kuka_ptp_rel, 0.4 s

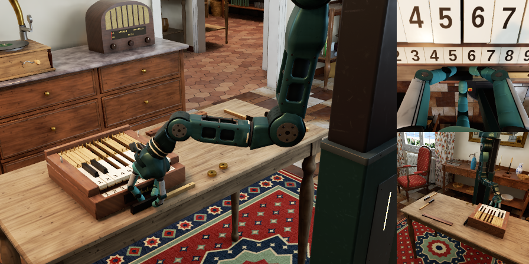R joints -47 0 98 4 -52 162, 345 279 26, 17 0 -99, -49 -87 -8, 29, tips 0 -23 153, 20 11 152, -20 11 153. Torso joints 716. Base. Camera -562 827 680, 71 -57 -40, -64 -77 -3

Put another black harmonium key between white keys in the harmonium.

PTP_REL {A1 0.06, A2 0.00, A3 -0.07, A4 0.06, A5 0.06, A6 -0.08}
GRIP(17.5)
SET_thumb({thumb_x 0.0, thumb_y 6.9, thumb_z 0.7})
SET_index({index_x -3.6, index_y -1.9, index_z 0.7})
SET_middle({middle_x 6.3, middle_y -3.7, middle_z -0.5})
